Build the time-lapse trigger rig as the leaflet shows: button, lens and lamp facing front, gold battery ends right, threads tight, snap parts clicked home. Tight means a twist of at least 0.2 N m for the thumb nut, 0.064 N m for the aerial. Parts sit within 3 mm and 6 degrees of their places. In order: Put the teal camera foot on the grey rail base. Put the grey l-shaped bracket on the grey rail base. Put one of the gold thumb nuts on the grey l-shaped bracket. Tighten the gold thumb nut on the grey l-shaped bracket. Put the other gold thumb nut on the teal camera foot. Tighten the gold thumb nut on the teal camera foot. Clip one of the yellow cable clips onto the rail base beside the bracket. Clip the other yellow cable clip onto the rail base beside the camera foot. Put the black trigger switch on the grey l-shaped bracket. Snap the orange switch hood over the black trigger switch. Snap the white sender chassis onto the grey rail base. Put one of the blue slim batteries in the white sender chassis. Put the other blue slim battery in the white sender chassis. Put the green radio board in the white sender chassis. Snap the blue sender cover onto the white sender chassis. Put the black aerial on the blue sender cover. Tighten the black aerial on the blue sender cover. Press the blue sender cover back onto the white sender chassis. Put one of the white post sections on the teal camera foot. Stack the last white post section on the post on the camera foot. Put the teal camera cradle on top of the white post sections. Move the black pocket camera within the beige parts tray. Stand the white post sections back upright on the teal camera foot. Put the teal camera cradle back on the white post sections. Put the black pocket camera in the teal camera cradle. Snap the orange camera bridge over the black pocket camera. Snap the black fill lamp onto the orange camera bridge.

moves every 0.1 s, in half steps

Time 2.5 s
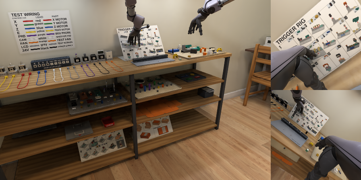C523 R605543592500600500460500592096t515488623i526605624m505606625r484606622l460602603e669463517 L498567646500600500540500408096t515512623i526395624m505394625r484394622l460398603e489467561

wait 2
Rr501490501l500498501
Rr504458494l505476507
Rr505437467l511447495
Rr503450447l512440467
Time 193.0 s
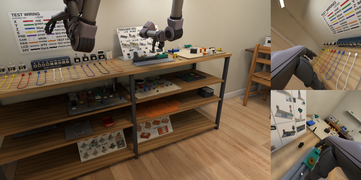C523 R543580637500600500583500555067t515492624i526603625m505544583r489540566l473538560e556536548 L382528534475597496597525493096t515512623i526395624m505394625r484394622l460398603e435532466

Rm500498490
Rm500499494
Rm500500495
Rm500501497
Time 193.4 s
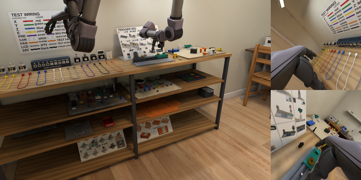C523 R543580637500600500583500555072t515487623i526605625m505543574r489540566l473538560e556536548 L382528534475597496597525493096t515512623i526395624m505394625r484394622l460398603e435532466

hold
hold
R517490504500502500500t500508502i500495501
R537482509500506500500t500511502i499492501
R568490516500510500500t500513501i499490500
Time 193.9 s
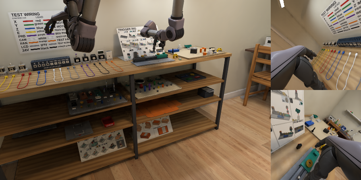C523 R546578638500600500584500554063t515494624i525600626m505544574r489540566l473538560e559536549 L382528534475597496597525493096t515512623i526395624m505394625r484394622l460398603e435532466

R591506521500514500500t500512500i499490500
R611512524500516500500t500510500i499490500
R610512526500516500500t499505500i499494500
R605512525500516500500t500506500i500495500
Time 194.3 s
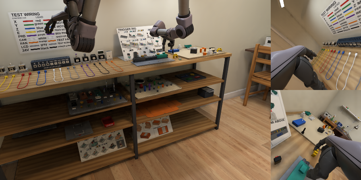C523 R568580643499600500590500544044t515507625i524587626m505544574r489540566l473538560e577532555 L382528534475597497597525492096t515512623i526395624m505394625r484394622l460398603e434532466

R596516521500514500500t500504500i500495500
R567524515501510498500t500505500i499495500
R534532506501506498500t501515499i499484499m500500497r500500498l500500498
R509524501t499500500i500499500m500499500r500500501l500499500
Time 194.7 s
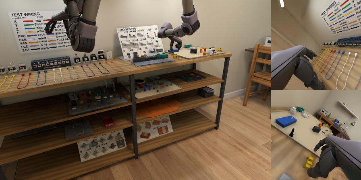C523 R582585646500600500593500537032t515514624i523579625m505544574r489540565l473538559e585528558 L382528534475597496597525493096t515512623i526395624m505394625r484394622l460398603e435532466

Rt499496500m500500501r500500501l500500501
Rt500493500r500500501l500500501
Rt500497500
hold
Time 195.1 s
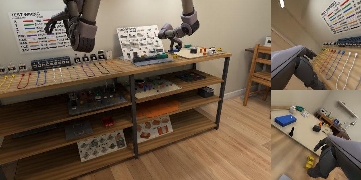C523 R583586646500600501593500537037t515511624i524582626m505544575r489540566l473538560e585528558 L382528534475597496597525493096t515512623i526395624m505394625r484394622l460398603e435532466

hold
R503520499498498499500
R503538499498496499500
R501542498
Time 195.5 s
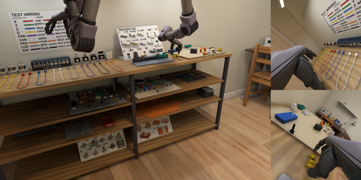C523 R583591646500600500592500538037t515511624i524582626m505544575r489540566l473538560e583529558 L382528534475597496597525493096t515512623i526395624m505394625r484394622l460398603e435532466

R500534500
R500518500
R500506500
hold
R500500500
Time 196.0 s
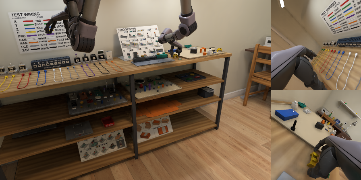C523 R583594646500600500592500539037t515511624i524582626m505544575r489540566l473538560e581529558 L382528534475597496597525493096t515512623i526395624m505394625r484394622l460398603e435532466

Rt500502500i500498500
R500500500500502500500t500506500i499495500
R500500500500504500500t500509500i499491500
Rt500511500i499490500
R500500500500502500500t500510500i499489500
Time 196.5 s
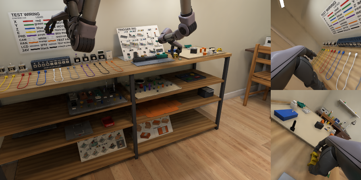C523 R583594646500600500593500537023t515520625i523573626m505544575r489540566l473538560e581529558 L382528534475597496597525493096t515512623i526395624m505394625r484394622l460398603e435532466

Rt500508500i499495500
Rt501507498i499491498m500500499r500500499l500500499
Rt502518495i498481494m500500497r500500497l500500497
R500498500t504526492i498472490
